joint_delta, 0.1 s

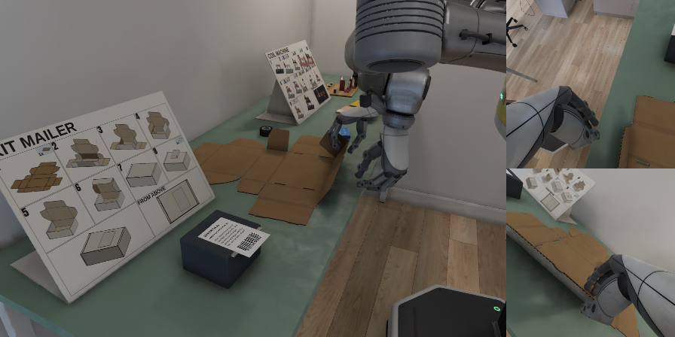R joints 101 40 -112 131 -146 73 -56, 493 -85 837, 14 1 -99, 98 12 14, 23, tips 15 31 134, 26 71 135, 7 69 135, -11 67 131. L joints 90 60 -98 133 -102 72 51, 422 167 871, 53 -34 -78, 52 -59 61, 5, tips 17 -40 134, 25 -61 135, 7 -61 135, -11 -62 132. Torso joints 660. Base. Camera 405 978 1282, 30 -84 -45, -94 -33 0

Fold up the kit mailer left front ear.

R500500500500500500500503t500498500i499501501m500502500r500506500 L500500500500500500500501t500500500i500500500m500500500r500500500 B500500500
